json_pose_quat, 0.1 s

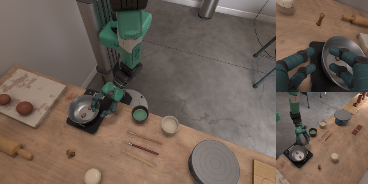R 130 -446 98, -34 -72 -61, -92 11 38, 26, tips 18 -21 146, 18 21 146, -18 22 146, -18 -21 146. Camera 402 -653 749, -19 48 -86, 93 37 0
{"arm": {"position": [0.130, -0.446, 0.098], "rotation": [0.423, 0.652, -0.615, 0.136], "gripper": 0.026, "thumb": [0.018, -0.021, 0.146], "index": [0.018, 0.021, 0.146], "middle": [-0.018, 0.022, 0.146], "ring": [-0.018, -0.021, 0.146]}}

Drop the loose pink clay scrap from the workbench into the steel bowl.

{"arm": {"position": [0.140, -0.440, 0.116], "rotation": [0.407, 0.610, -0.661, 0.162], "middle": [-0.018, 0.021, 0.146]}}
